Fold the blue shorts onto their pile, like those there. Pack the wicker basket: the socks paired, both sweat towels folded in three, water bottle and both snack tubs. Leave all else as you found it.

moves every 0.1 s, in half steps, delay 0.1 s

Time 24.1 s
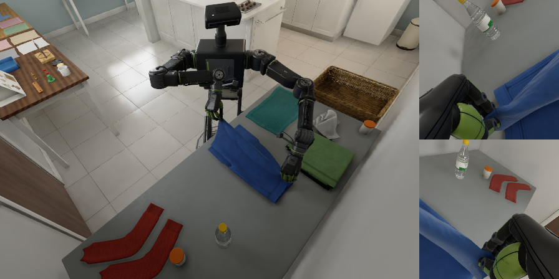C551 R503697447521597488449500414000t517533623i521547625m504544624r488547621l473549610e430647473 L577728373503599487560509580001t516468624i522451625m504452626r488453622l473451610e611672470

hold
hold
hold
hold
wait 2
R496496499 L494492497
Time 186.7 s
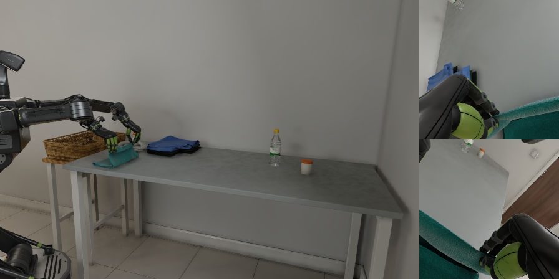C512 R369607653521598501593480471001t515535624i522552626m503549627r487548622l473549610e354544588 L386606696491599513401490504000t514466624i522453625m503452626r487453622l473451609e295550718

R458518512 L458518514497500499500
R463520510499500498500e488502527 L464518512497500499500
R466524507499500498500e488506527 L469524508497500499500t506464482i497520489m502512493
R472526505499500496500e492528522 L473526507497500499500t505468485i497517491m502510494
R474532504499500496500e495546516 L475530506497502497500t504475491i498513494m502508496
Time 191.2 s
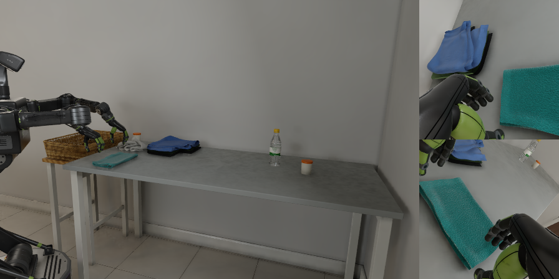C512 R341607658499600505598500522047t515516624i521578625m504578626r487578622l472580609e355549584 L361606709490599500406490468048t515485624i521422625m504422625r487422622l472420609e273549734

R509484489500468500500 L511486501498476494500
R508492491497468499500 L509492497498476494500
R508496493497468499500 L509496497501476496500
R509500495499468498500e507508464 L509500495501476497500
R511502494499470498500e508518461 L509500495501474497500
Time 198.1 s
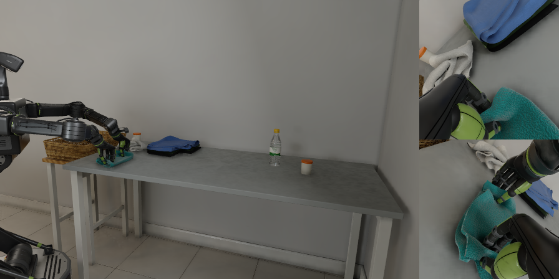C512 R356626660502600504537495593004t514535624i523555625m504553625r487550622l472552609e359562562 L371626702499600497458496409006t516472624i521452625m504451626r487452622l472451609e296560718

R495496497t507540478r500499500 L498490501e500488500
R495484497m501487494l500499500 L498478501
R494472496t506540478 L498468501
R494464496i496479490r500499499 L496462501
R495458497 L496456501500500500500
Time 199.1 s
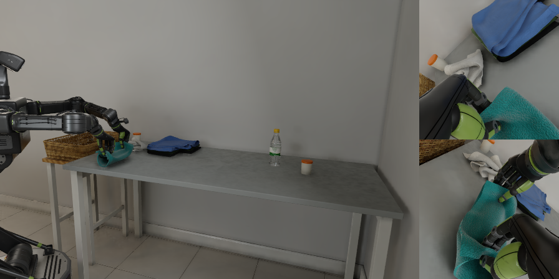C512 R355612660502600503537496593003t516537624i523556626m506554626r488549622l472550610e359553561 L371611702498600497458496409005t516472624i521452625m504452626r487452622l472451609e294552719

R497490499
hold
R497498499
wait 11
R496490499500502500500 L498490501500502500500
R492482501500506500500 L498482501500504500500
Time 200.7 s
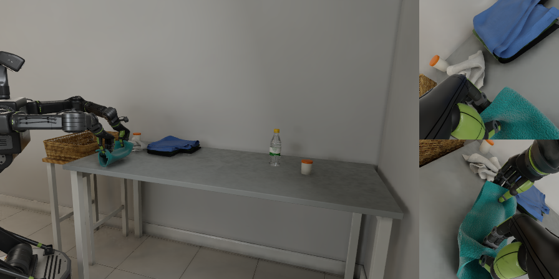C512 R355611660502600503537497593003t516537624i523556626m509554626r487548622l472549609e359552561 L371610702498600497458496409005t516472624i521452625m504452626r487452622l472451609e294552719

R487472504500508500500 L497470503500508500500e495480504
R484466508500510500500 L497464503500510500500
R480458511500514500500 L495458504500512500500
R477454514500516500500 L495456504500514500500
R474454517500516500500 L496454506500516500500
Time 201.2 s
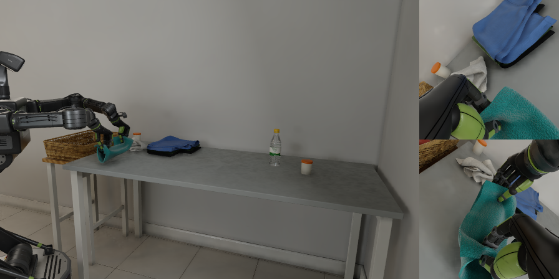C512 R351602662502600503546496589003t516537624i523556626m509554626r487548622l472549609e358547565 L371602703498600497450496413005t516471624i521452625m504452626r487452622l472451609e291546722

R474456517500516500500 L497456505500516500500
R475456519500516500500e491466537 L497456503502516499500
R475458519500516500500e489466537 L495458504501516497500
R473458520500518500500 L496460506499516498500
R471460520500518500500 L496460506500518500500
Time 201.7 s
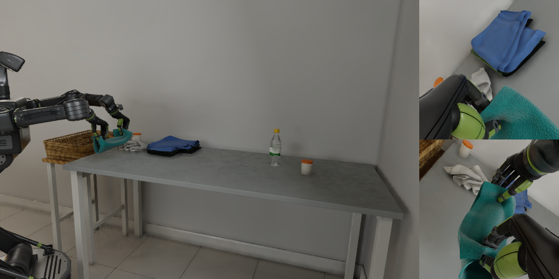C512 R345591668502600503559497581003t515537624i523556625m509554626r487548622l472549609e356539575 L370591705498600497438497422004t517471624i521451625m504452626r487452622l472451609e287542725

R472462522500520500500 L496460506500520500500e487480506
R472464524500520500500 L495464504500520500500
R472466524500518500500 L497468503500516500500
R475474521500516500500 L497474503500514500500
R482480515500512500500 L499478503500512500500
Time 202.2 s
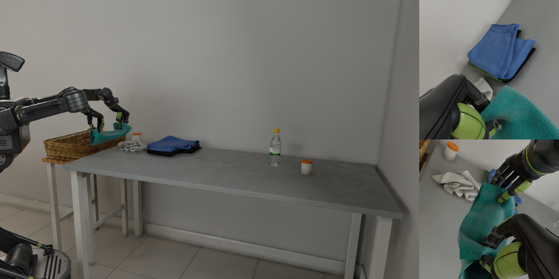C512 R338582675503600502572497570003t515537624i523556625m509554626r487548622l472549609e351532587 L369582707497600497426496433004t518471624i521451625m504453626r487453622l472451609e283539727

R488484508503508501500 L498484501500508500500
R492490503
R496496499500502500500 L499496496
hold
hold
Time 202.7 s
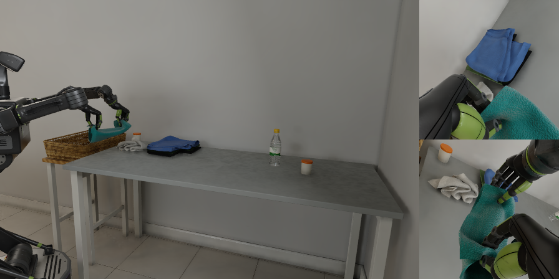C512 R336580677503600502575497566003t515537624i523556625m509554626r487548622l472549609e350531589 L369580707497600497422496437004t518471624i521451625m504453625r487453622l472451609e282538727

hold
B500505505
B499515515
B498526527
B496536537
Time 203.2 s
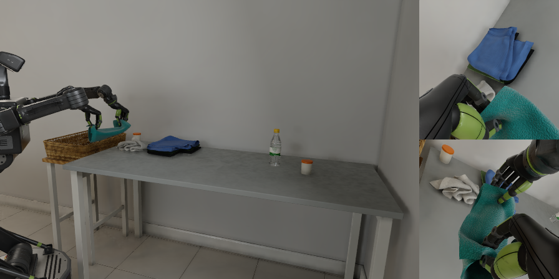C512 R333580681502600503574496568003t515537624i523556625m509554626r487548622l472549609e348531598 L365580712497600498424496435004t518471624i521451625m504453625r487453622l472451609e275538733

L493498511499500498500 B495544545
B495551551
B494555556
B494557558
B493558559
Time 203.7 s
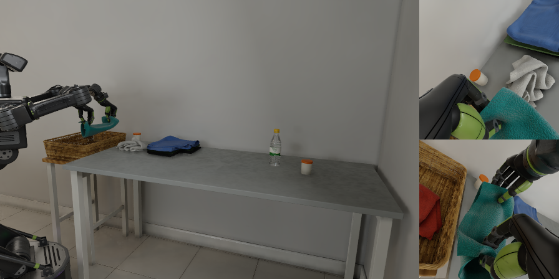C512 R304580719502600503560497580003t516537624i523556626m509554626r487548622l472549609e334531641 L330580756498600497437496422004t517471624i521451625m504453626r487453622l472451609e236538759

B493557559
B494553556
B495548550
B496542542
B497533533
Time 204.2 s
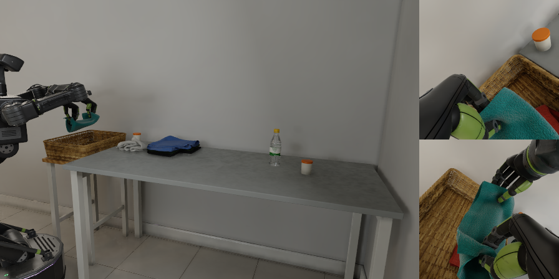C512 R265580752502600503543497590003t517537624i523556626m509554626r487548622l472549609e312530680 L284580794499600497454496411004t516471624i521451625m504452626r487453622l472451609e193538777

B498523524
B499511513
hold
hold
hold
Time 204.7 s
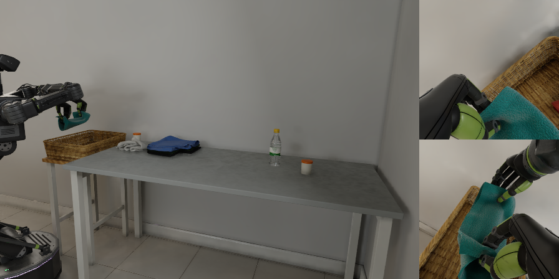C512 R253580760502600503537497593003t517537624i523556626m509554626r487548622l472549609e306531688 L269580802499600497460497409004t516471624i521451625m504452626r487453622l472451609e183538780

hold
hold
hold
hold
hold
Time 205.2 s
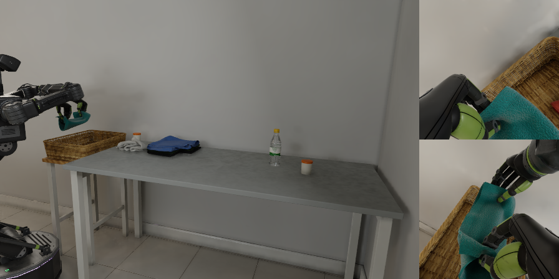C512 R253580760502600503537497593003t517537624i523556626m509554626r487548622l472549609e306531689 L269580803499600497460497409004t516471624i521451625m504452626r487453622l472451609e182538780

R503504495 L503504495
R503514495 L503514495
R503526495 L503526497
R504532494 L507532496
R508540493 L508540493
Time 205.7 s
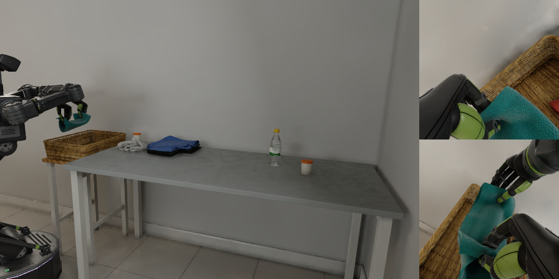C512 R254584760502600503537497593003t517537624i523556626m509554626r487548622l472549609e307533689 L270584802499600497460497409004t516471624i521451625m504452626r487453622l472451609e183541781

R510546492 L509546491
R508548493 L508550493
R506548494 L506550494
R504548494 L504548494e509520501
R504550494 L504548494500502500500e504514501
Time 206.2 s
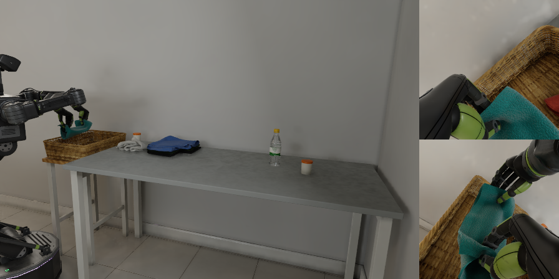C512 R256597759501600503537497593003t517537624i523556626m509554626r487548622l472549609e309540689 L272597801499600497460496409004t516471624i521451625m504452626r487453622l472451609e185547781

R503550495 L503548497e504518501
R501548496502502499500 L503548497
R501548496 L501550497
R501548496 L501548497
R501550497 L501548497
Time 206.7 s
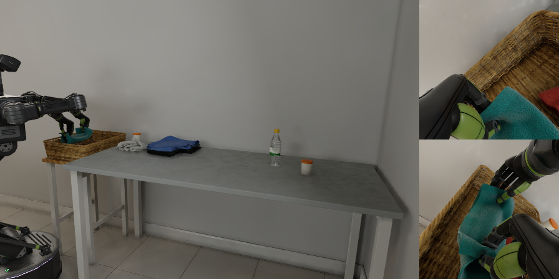C512 R257611758502600504538496592003t517537624i523556626m509554626r487548622l472549609e309548690 L272611800499600496459496409004t516471624i521451625m504452626r487453622l472451609e186553781

R499550498 L501548497
R501550496 L499550498
R499548496 L499550498
R499550498 L499550498
R501550497 L499548498e509522497
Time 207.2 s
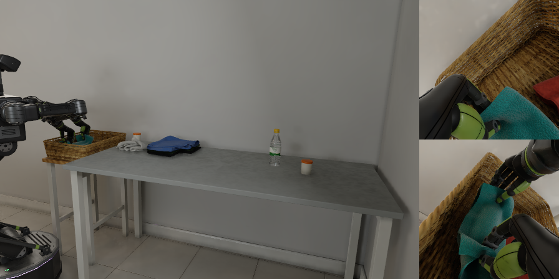C512 R256625758501600504538496592003t517537624i523556626m509554626r487548622l472549609e308556692 L273625800499600496459496409004t516471624i521451625m504452626r487453622l472451609e187560781

R501546497 L499544498e509516497
R501538497 L501536497
R499528496 L501528497
R499518498 L499518498
R499508496 L499508498
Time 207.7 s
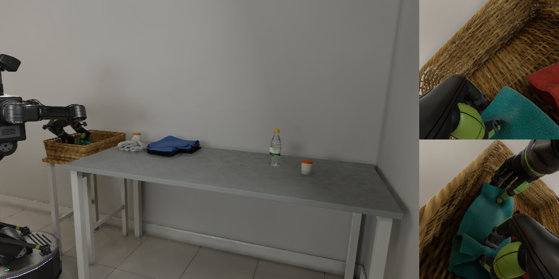C512 R257636758502600504538496592003t517537624i523556626m509554626r487548622l472549609e307562692 L273636800499600496459496409004t516471624i521451625m504452626r487453622l472451609e188564780

hold
R501498497
hold
Rt504538479i496478489r501500500 Lt504459482i497523488m501512493l500499500
R498498494t502526489i497487494m496494496r500507501l498507501 L502498499t503469488i499512494m500503496r500493501l498493501
R497496492t499499499i499505499m495511500r499517501l498517501 L503496501t500493498i500490501m500489499r499484501l497481502
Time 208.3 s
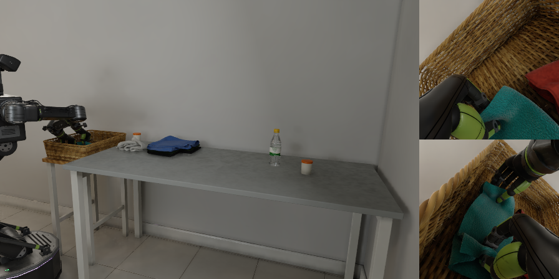C512 R256637758502600504538496592003t517537624i523557626m508555626r487550622l472551610e307563692 L273637801499600496459496409005t516470624i523451625m504451626r487451622l472449609e189565780

R497496491t498480501i499518500m496522500r499529501l499525500 L503496503t499512501i499476501m500473500r499476500l499475501
R497494491t499476501i499520500m498518499r501521500l501522499 L501494504t499517501i498475500m501476500r500477499l502477499
R497494491t499478500i498517499m499514499r501510498 L501494504t499518501i497478498m501480499r501486499
R499494490t500492500i499507500r501504498l502507499 L503494501t500507500i499490499m500493499r501492499l502493499
R499496490t500499500i500501500m500503500r500503499 L503494501t500501500i499497500m500499500r501497500
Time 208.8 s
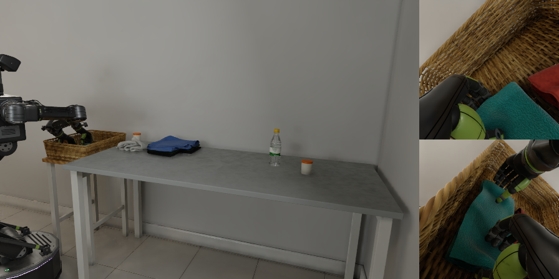C512 R256636756501600504538496592049t515514624i521579625m504578625r487575622l472579609e307562692 L273636802499600496459496409050t515486625i521421625m504421625r487423622l472421610e189564780

R497496491 L503494503t500498499i500501500
R497496491 Lt500498500i500502500m500501500
R497496492t500501500i500499500 L503496501t500499500
R497496491 L501494504
R497496491
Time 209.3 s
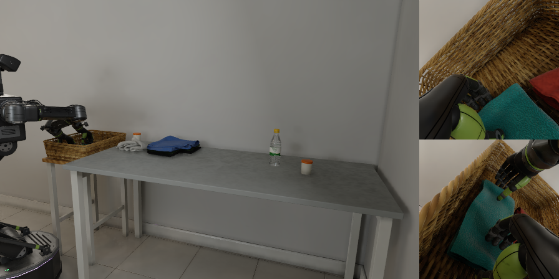C512 R255636754502600504538496592048t515516624i521578625m504578625r487578622l473580609e307562692 L274635803499600496459496409047t515484624i521422625m504422625r488422622l472419610e189564780

L502496499
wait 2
L499498498
R501496497 L499496498
R499486498 L499486498
R499472498 L499472498
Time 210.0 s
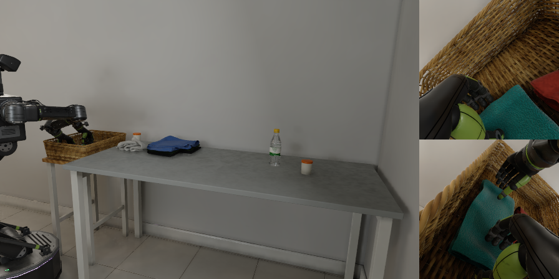C512 R255635753502600503538496592047t515516624i521578625m504578625r487578622l473580609e308562691 L274635804499600496459496409047t515484624i521422625m504422625r488422622l472419610e190564780

R500456500 L499456498
R502444499 L499442496
R500432500 L501432496e497464503
R500428500 L501428497e499460503
R500428500 L501428497
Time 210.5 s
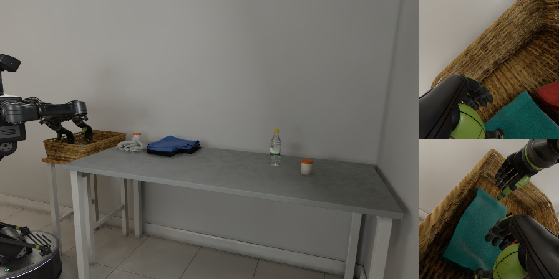C512 R255623754502600504538496592047t515516624i521578625m504578625r487578622l473580609e309554691 L274623804499600497459496409047t515484624i521422625m504422625r488422622l472419610e188558781

R501432497 L499430498
R503438495498502501500 L501438496501504502500
R506442492498506501500 L502440493502510499500
R512444485501508502500 L503442489502514499500
R518446479501508502500 L504446486502514499500
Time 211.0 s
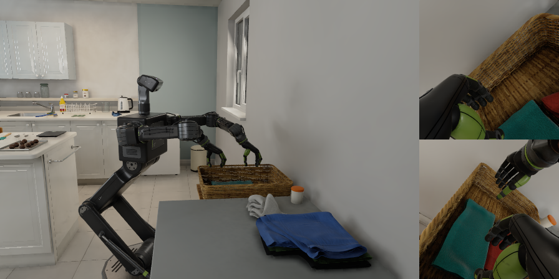C511 R510616656503600500600497503047t515516624i521578625m504578625r487578622l473580609e475553578 L563615661497600500400497502047t515484624i521422625m504422625r488422622l472419610e504560731

R487448464500510502500 L486446482500516498500
R484448454500510502500 L480450479500516498500e498474498
R479452445500510502500 L479452475500516498500
R476456438500510502500 L477454473500516500500
R474458432500510502500 L474456470500516500500
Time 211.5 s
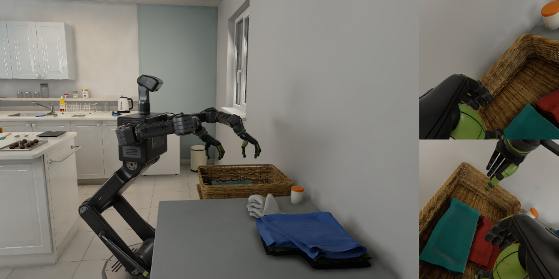C511 R506602644502600500600498494047t515516624i521578625m504578625r487578622l473580609e469545568 L559602656499600501401499516047t515484624i521422625m504422625r488422622l472419610e504554731

R475460428500508502500 L472458470498516498500
R475466430500508502500 L474464470498514498500
R474472438500508502500 L477472473500512498500
R480480451 L480480479500510500500
R486488466500504502500 L486486486500508500500
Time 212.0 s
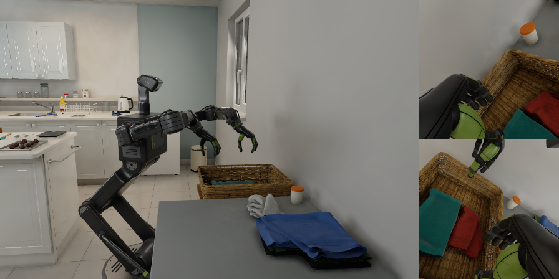C511 R500594627501600501599499487047t515516624i521578625m504578625r487578622l473580609e458542553 L553594649500600500404500529047t515484624i521422625m504422625r488422622l472419610e504551729

R492494483 L493492493
hold
hold
hold
R498498500
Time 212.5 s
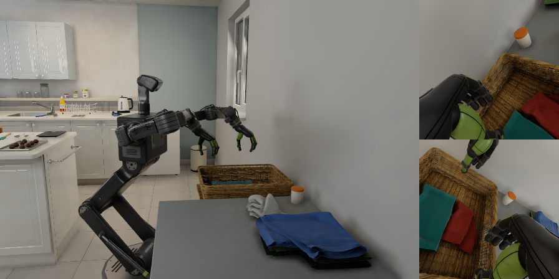C511 R499593623500600500599500485047t515516624i521578625m504578625r487578622l473580609e457542551 L552592647500600500405500532047t515484624i521422625m504422625r488422622l472419610e504551728

hold
hold
L498498502
hold
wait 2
B500497498
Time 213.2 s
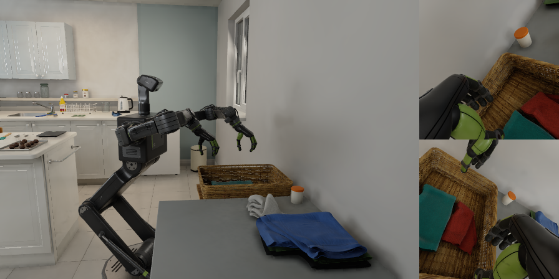C511 R499593623500600500599500485047t515516624i521578625m504578625r487578622l473580609e457542551 L551592647500600500405500532047t515484624i521422625m504422625r488422622l472419610e504551729

B500489490
B501478478
B501466466
B500455457
B500447449
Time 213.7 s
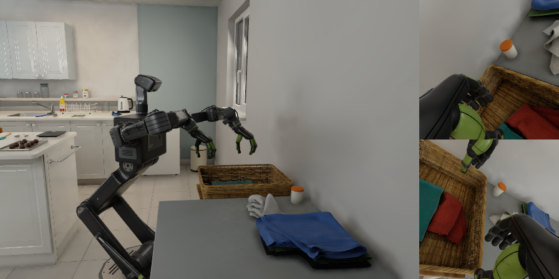C511 R494593607500600500598500478047t515516624i521578625m504578625r487578622l473580609e448542540 L548593627500600500408500539047t515484624i521422625m504422625r488422622l472419610e506551714

R494496497500500498500 B500442444
B499439440
B498437439
R496498501 B499439440
B499442443
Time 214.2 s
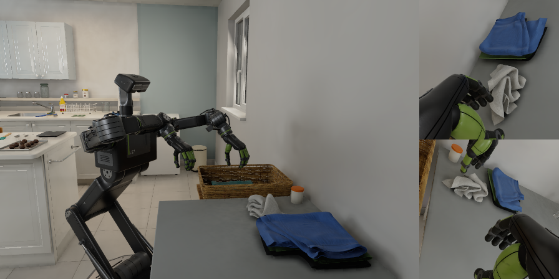C511 R470593558500600500591500458047t515516624i521578625m504578625r487578622l473580609e413542505 L527593566500600500418500557047t515484624i521422625m504422625r488422622l472419610e505551663

B500448449
B500455457
B500466467
B500477477
B501489489
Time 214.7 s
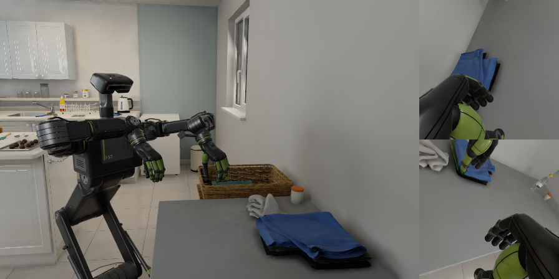C511 R445593525501600500583500444047t515516624i521578625m504578625r487578622l473580609e378542481 L503592523500600501429500570047t515484624i521422625m504422625r488422622l472419610e497551621

hold
hold
hold
hold
hold
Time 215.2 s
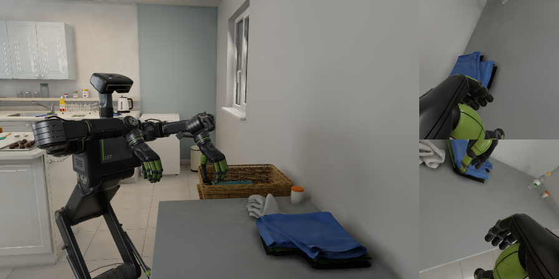C511 R444593524500600500582500443047t515516624i521578625m504578625r487578622l473580609e374542479 L502593522500600500429500571047t515484624i521422625m504422625r488422622l472419610e496551616

hold
hold
hold
L507498511500496500500t500495500i500505500m500505500r500505500l500503500
L515498522500490500500
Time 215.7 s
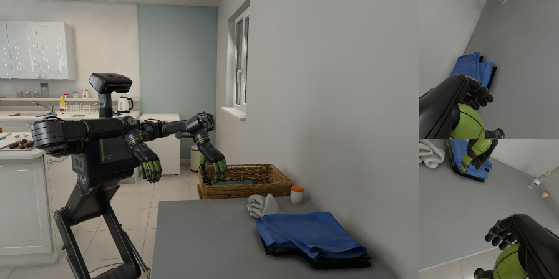C511 R444593524500600500582500443047t515516624i521578625m504578625r487578622l473580609e374542478 L502593522500600500429500570045t515483625i521424625m504423625r488423622l472420610e496551616

L526498536500484500500t500495500i500505500m500505500r500505500
L532498547500478500500i500502500m500501500r500503500l500505500
L541500558500472500500t501488498i500506499m500503500
L546502562500468500500t500497499i500502500m500501500
L548504563500468500500t500490498i500506499m500504499e503500541
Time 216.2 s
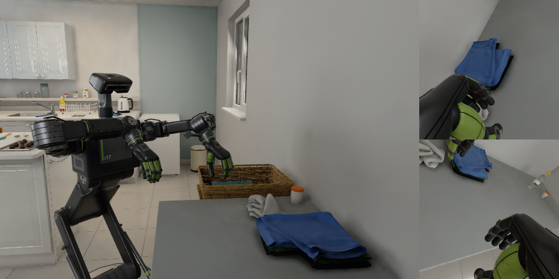C511 R444593524500600500582500443047t515516624i521578625m504578625r487578622l473580609e374542478 L511593533500600500417500555029t516474624i521431625m504428625r488428622l472426610e497551623

L549504561500468500500t499505501i500498500m499500500e501498536
L547502558500468500500m500499500e500498530
L545504558500468500500i500496501
L545506556500468498500
L543508554502468498500
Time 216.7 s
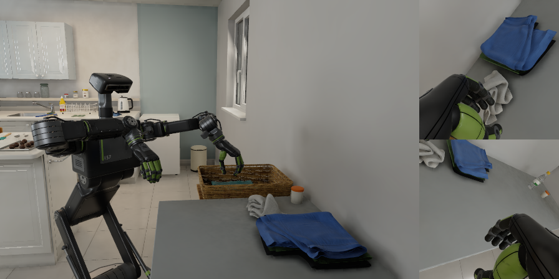C511 R444593524500600500582500443047t515516624i521578625m504578625r487578622l473580609e374542478 L525595551500600499403500526033t515477624i521429625m504428625r488428622l472426610e497552635

L544508552502468500500
L542508550500468500500
L542510548500468500500
L540512546500468500500
L539518543500468500500e499502508
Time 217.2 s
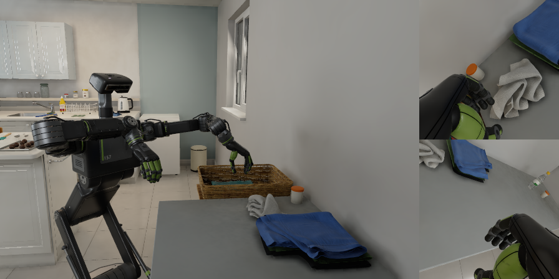C511 R444593524500600500582500443047t515516624i521578625m504578625r487578622l473580609e374542478 L537598564500600500400500496033t515477624i521429626m504428625r488428622l472426610e497555639

L539524543500468498500
L539532541500468498500
L539542541502468500500
L537550539502468500500
L536554535500468500500
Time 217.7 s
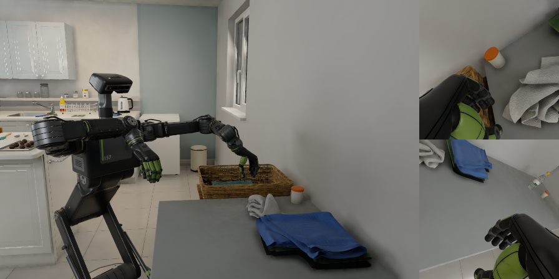C511 R444593524500600500582500443047t515516624i521578625m504578625r487578622l473580609e374542478 L549608575500600500406500466033t515477624i521429626m504428625r488428622l472426610e497558639

L530550530500470500500
L525544525500474500500
L518534518500482498500
L512522514500488498500
L505510507
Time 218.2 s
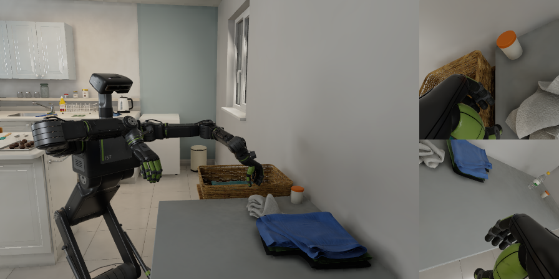C511 R444593524500600500582500443047t515516624i521578625m504578625r487578622l473580609e374542478 L555619581500600500414500449033t515477624i521429626m504428625r488428622l472426610e498563637

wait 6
L496496499
hold
hold
L498496500
hold
L498502498
L499508496500498500500
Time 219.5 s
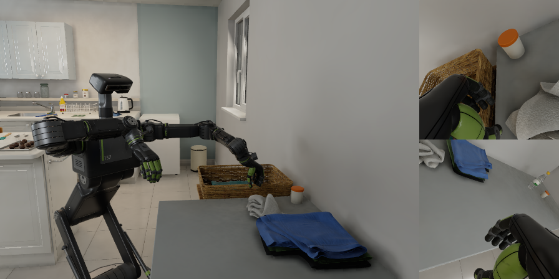C511 R444593524500600500582500443047t515516624i521578625m504578625r487578622l473580609e374542478 L556620582500600500415500447033t515477624i521429626m504428625r488428622l472426610e498564636

L499518496
L499524494e500506488
L499530494e502506488
L501534492
L499538494
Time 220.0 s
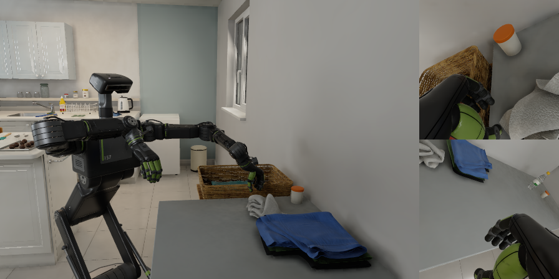C511 R444593524500600500582500443047t515516624i521578625m504578625r487578622l473580609e374542478 L556627580500600500416500447033t515477624i521429626m504428625r488428622l472426610e498566634

L499536496
L496530498
L496528498
L496520499
L496512499
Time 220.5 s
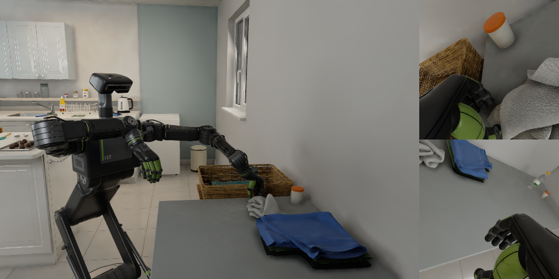C511 R444593524500600500582500443047t515516624i521578625m504578625r487578622l473580609e374542478 L556636579500600500415500447033t515477624i521429626m504428625r488428622l472426610e498570632

L498504500
hold
L498502502
Lt501501500
Lt501495500i500506500m500504500r500505500l500504500
hold
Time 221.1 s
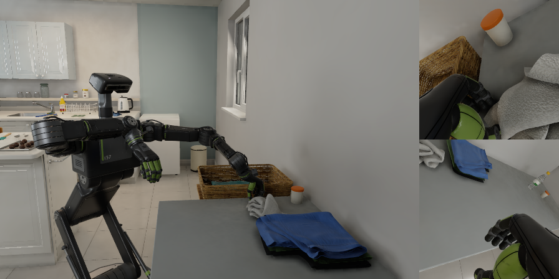C511 R444593524500600500582500443047t515516624i521578625m504578625r487578622l473580609e374542478 L556637579500600500415500447032t514477624i521430626m504429625r488429622l472427610e498571632

Li500506500m500504500r500506500l500504499
L498502502t500495500i500506500m500504500r500506500l500505499
Lt500495500i500506500m500504500r500506500l500505500
Li500506500m500504501r500506500l500505500
Lt501495500i500506500m500504501r500506500l500505500
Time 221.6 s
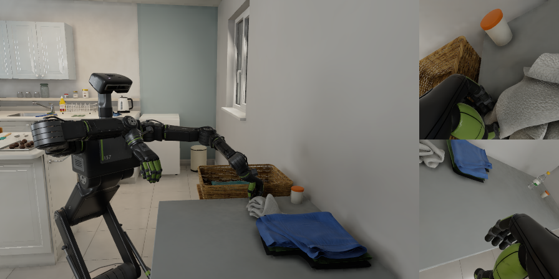C511 R444593524500600500582500443047t515516624i521578625m504578625r487578622l473580609e374542478 L556637579500600500415499447019t514472625i521440626m504436625r488439622l472435609e498571631

Lt501494500i500506500m500505500r500506500l500505500
Lt501494500i500507500m500506500r500506500l500505500
Lt501493499i500507499m500506499r500506500l500505500
Lt500493499i500508498m500506499r500506500l500505500
Lt500493500m500506500r500506499l500505500
